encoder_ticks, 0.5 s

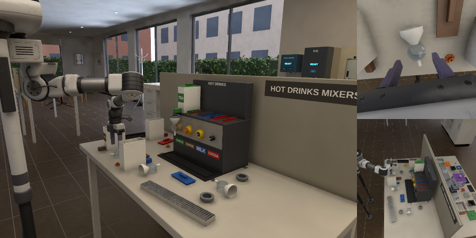R joints 42 94 -112 127 80 -70 79, 586 119 822, 0 0 -100, 13 -99 0, 66. Torso joints 682. Base. Camera 91 -1110 1246, 59 78 -21, 80 -60 0
2520,3117,772,3492,2954,1252,2946,66,682,0,0,2048

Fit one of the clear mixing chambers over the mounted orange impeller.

2503,3074,712,3455,2892,1282,2954,26,680,0,0,2048
